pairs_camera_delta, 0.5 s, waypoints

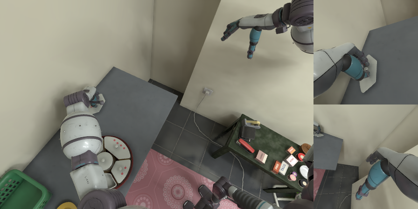R 362 -264 736, -7 48 87, -63 -70 34, 119, tips 21 -14 152, 30 130 154, 6 130 155. L -364 -11 971, -6 48 87, 17 87 -46, 14, tips 22 -42 153, 34 -78 155, 9 -75 155. Base. Camera 898, 7 -48 -87

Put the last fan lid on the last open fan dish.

R: position x=+0 y=+0 z=+0 rotation rx=+0.0 ry=+0.0 rz=-0.1 thumb thumb_x=+0 thumb_y=+0 thumb_z=+0 | L: position x=+0 y=+0 z=+0 rotation rx=+0.1 ry=+0.3 rz=+0.1 grip=-9 thumb thumb_x=+0 thumb_y=-4 thumb_z=+0 index index_x=+0 index_y=+7 index_z=-1 middle middle_x=-1 middle_y=+5 middle_z=+0 | base forward=+0 left=+0 turn_left=+0.0
